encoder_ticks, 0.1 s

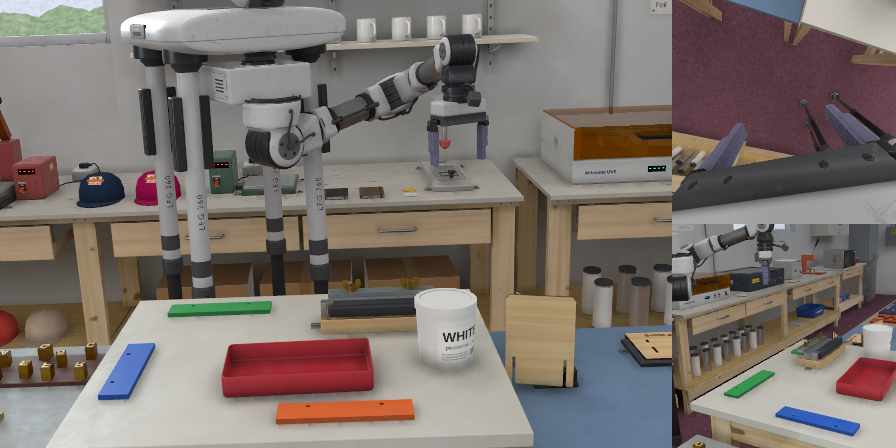R joints -103 100 66 112 71 108 166, 530 299 1078, 0 0 -100, 0 -100 0, 110. Torso joints 622. Camera 1985 -743 1422, -86 44 -26, 46 89 -4
879,3187,2798,3320,2854,3276,3933,110,622

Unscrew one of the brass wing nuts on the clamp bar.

881,3196,2803,3322,2848,3267,3934,110,622
